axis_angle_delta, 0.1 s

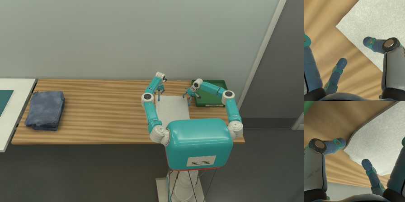R 622 -75 42, 17 30 -94, -2 95 30, 42, tips 0 -27 123, 96 0 108, 0 28 123, -96 0 109. L 651 189 91, 13 -1 -99, -8 -100 0, 42, tips 0 28 123, 95 0 110, 0 -28 123, -96 0 108. Base. Camera -970 489 1643, 70 -11 -71, -11 -99 4

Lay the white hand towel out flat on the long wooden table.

right position: 0.0 -0.2 -0.8; rotation: 0.54 0.37 -0.76 3.3; gripper: 4.1; thumb: 0.0 0.0 0.0; index: 0.0 0.0 0.1; middle: 0.0 0.0 0.0; ring: 0.0 0.0 0.0
left position: 0.0 0.0 0.0; gripper: 4.2; thumb: 0.0 0.0 0.0; index: 0.1 0.0 -0.1; middle: 0.0 0.0 0.0; ring: 0.0 0.0 0.1
